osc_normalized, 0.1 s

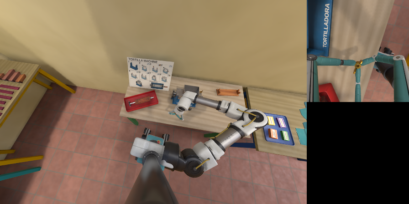R 369 -123 67, 0 0 -100, -98 19 0, 13, tips 0 -13 167, 11 7 167, -11 6 167. Base. Camera 82 9 1019, 34 11 -93, 28 -96 0

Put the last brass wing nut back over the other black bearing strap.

[0.054, 0.011, 0.124, -0.002, -0.001, 0.010, 1.00, 0.000, 0.000, 0.000, 0.000, 0.000, 0.000, 0.000, 0.000, 0.000, 0.000, 0.000, 0.000]
